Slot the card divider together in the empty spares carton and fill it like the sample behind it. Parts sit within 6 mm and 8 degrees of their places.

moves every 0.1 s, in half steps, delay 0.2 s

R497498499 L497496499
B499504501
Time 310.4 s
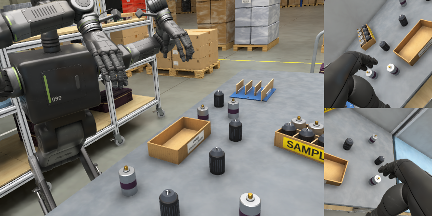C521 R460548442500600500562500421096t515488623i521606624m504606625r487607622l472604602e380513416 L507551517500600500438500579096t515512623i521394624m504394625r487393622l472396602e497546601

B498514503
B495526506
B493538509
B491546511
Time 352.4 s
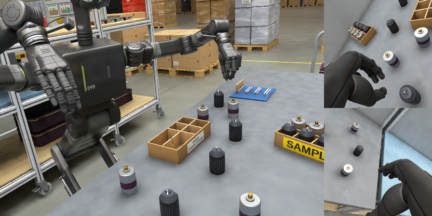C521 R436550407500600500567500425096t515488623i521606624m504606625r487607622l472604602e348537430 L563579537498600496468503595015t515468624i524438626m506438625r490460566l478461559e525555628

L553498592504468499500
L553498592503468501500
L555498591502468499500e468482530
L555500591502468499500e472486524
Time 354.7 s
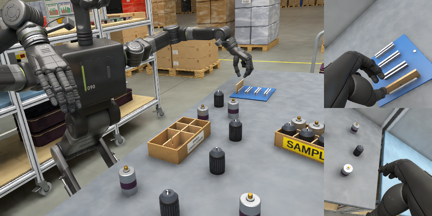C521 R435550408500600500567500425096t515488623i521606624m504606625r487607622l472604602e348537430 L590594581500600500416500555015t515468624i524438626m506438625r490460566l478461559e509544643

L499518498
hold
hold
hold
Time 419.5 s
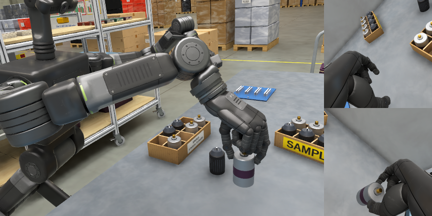C521 R533574372501600499588499452021t515521624i515572625m507544565r490540558l479540553e436539362 L532573512500600500433500574033t515486624i515421625m507457574r490460566l479461560e477564585

R463500602500478500500m500501499r499501499l500501499
R463500602500478500500
R463500602502480500500
R463500602502480500500r500502499
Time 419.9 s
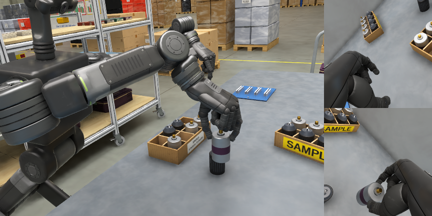C521 R526574394500600499594500466022t515521624i515572625m507544563r490541557l478541551e435538361 L532573512500600500433500574033t515486624i515421625m507457574r490460566l479461560e478564585

R463502602500478502500
R463500600500478502500
R463500600500480500500
R464500595500480500500
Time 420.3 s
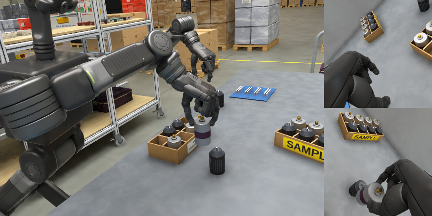C521 R518574416500600500598500482022t515521624i515572625m507545562r490543556l478542551e438537364 L532573512500600500433500574033t515486624i515421625m507457574r490460566l479461560e478564585

R466500591502480500500
R473500575502484500500
R477500559500488502500
R485498532500494502500
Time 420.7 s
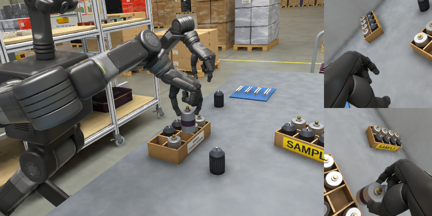C521 R510575439501600500600499498022t515521624i515572625m507545562r490543555l478542550e445536372 L532573512500600500433500574033t515486624i515421625m507457574r490460566l479461560e478564585

hold
hold
hold
hold
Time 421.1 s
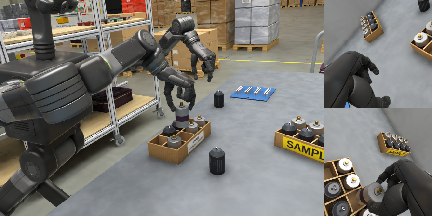C521 R508576446500600500600500502022t516521624i515572625m507545562r490543555l478542550e447535374 L532573512500600500433500574033t515486624i515421625m507457574r490460566l479461560e478564585

hold
R498506499
R497518497e500504498
R497530497
